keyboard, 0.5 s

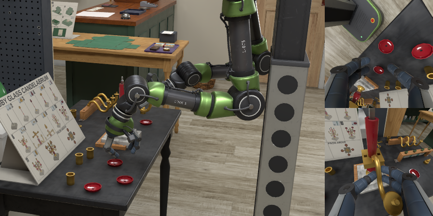R -72 588 1784, -69 57 44, 43 -17 89, 5, tips 0 -11 145, 12 11 146, -12 11 146. L -103 635 1443, 10 92 38, -87 27 -41, 37, tips 0 28 145, 12 -27 147, -12 -27 147. Base. Camera 1491, 1 32 95, 100 -3 0

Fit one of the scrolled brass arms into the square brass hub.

R> x5 thumb 0 -12 7 index 0 10 4 middle 0 9 4 L> x1
